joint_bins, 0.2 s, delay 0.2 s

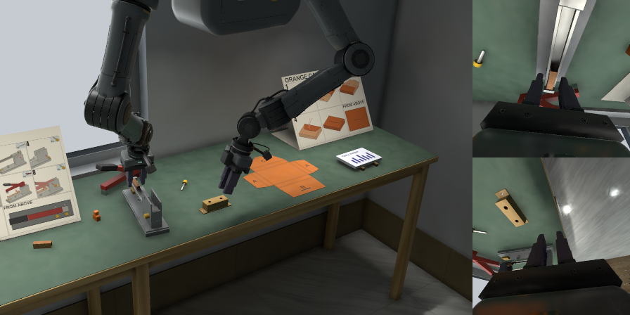R joints -35 22 -61 101 22 -43 -37, -1 7 133, 10 32 -94, -97 24 -2, 22. L joints -11 26 -44 88 1 -47 36, 287 153 74, 30 -7 -95, 24 97 0, 33. Torso joints 678. Base. Camera -1145 941 970, 68 -58 -45, -63 -77 4

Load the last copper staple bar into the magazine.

128 128 128 128 128 128 128 61 120 135 136 147 126 120 134 89 128 128 128 128
